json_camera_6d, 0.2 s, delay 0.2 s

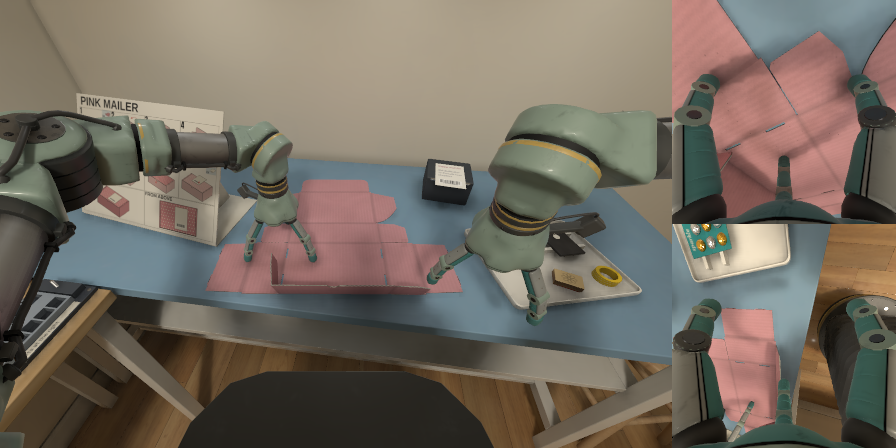R 237 78 437, 19 58 79, -50 75 -43, 142, tips 0 -82 147, 71 41 146, -71 41 147. L -123 45 649, 0 75 66, 1 -66 75, 142, tips 0 82 146, 72 -42 146, -72 -41 146. Base. Head 0 41. Camera 477, 0 -75 -66
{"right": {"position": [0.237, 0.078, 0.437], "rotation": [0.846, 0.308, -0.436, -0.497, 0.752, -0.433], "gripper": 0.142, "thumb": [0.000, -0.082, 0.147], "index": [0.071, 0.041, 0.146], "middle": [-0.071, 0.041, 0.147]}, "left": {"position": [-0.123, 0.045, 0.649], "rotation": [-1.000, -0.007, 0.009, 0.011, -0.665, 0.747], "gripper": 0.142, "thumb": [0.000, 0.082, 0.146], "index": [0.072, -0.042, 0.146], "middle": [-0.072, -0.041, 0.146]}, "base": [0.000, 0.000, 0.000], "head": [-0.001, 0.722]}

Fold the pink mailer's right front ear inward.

{"right": {"position": [0.233, 0.124, 0.498], "rotation": [0.846, 0.306, -0.437, -0.497, 0.751, -0.435], "gripper": 0.142, "thumb": [0.000, -0.082, 0.147], "index": [0.071, 0.041, 0.146], "middle": [-0.072, 0.041, 0.147]}, "left": {"position": [-0.124, 0.051, 0.652], "rotation": [-1.000, -0.003, 0.011, 0.010, -0.662, 0.750], "gripper": 0.135, "thumb": [0.000, 0.080, 0.147], "index": [0.066, -0.039, 0.148], "middle": [-0.069, -0.038, 0.148]}, "base": [0.000, 0.000, 0.000], "head": [-0.001, 0.722]}
